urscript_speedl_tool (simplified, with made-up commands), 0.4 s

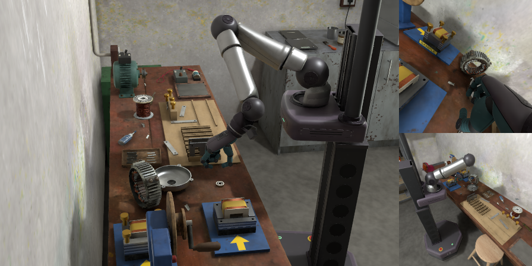R 71 866 1405, -2 100 0, -98 -2 -18, 16, tips 17 24 107, 17 68 108, 6 43 74, -10 40 66, -22 39 60. Base. Camera 994, 1 46 89, 100 -2 0

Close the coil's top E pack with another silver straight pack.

speedl(in_tool([-0.266, 0.074, 0.003, -0.03, -0.02, -0.16]), a=5)
rq_move(227)
set_thumb([0.000, 0.008, 0.003])
set_index([-0.002, -0.001, 0.001])
set_middle([-0.001, 0.000, -0.001])
set_ring([0.001, 0.000, 0.000])
set_little([0.001, 0.000, 0.000])
set_base([0.000, 0.000, 0.000])
